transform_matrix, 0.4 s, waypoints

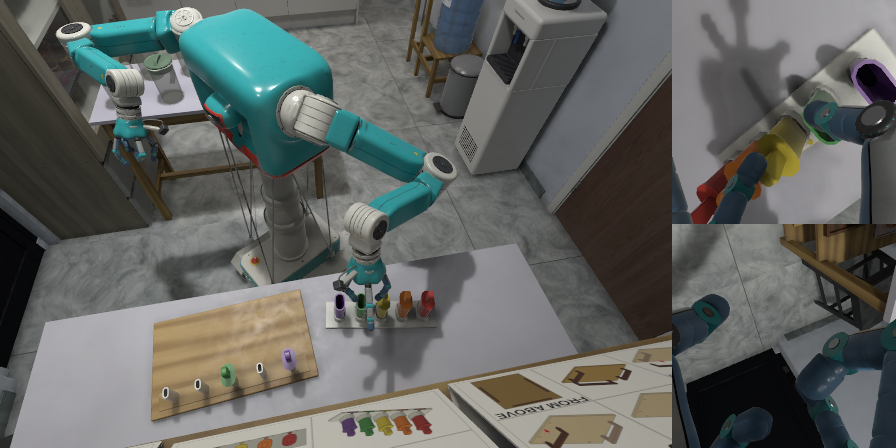R 381 -109 993, 39 18 -90, 92 1 39, 57, tips 0 -50 123, 19 0 91, 0 20 123, -19 0 91. L 156 617 950, 17 28 -95, 78 -62 -4, 37, tips 0 25 123, 90 0 114, 0 -25 123, -93 0 111. Base. Camera 433 824 1732, -38 -43 -82, -75 66 0
right matrix: -0.083 0.919 0.385 0.381 0.983 0.013 0.182 -0.109 0.162 0.394 -0.905 0.993; gripper: 0.057; thumb: 0.000 -0.050 0.123; index: 0.019 0.000 0.091; middle: 0.000 0.020 0.123; ring: -0.019 0.000 0.091
left matrix: 0.597 0.784 0.170 0.156 0.735 -0.619 0.276 0.617 0.322 -0.040 -0.946 0.950; gripper: 0.037; thumb: 0.000 0.025 0.123; index: 0.090 0.000 0.114; middle: 0.000 -0.025 0.123; ring: -0.093 0.000 0.111
base: 0.000 0.000 0.000

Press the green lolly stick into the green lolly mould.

right matrix: -0.083 0.919 0.384 0.381 0.983 0.013 0.182 -0.109 0.162 0.393 -0.905 0.993
left matrix: 0.528 0.836 0.146 0.308 0.794 -0.548 0.263 0.561 0.300 -0.023 -0.954 0.961; gripper: 0.038; thumb: 0.000 0.025 0.122; index: 0.095 0.000 0.109; middle: 0.000 -0.026 0.123; ring: -0.096 0.000 0.109
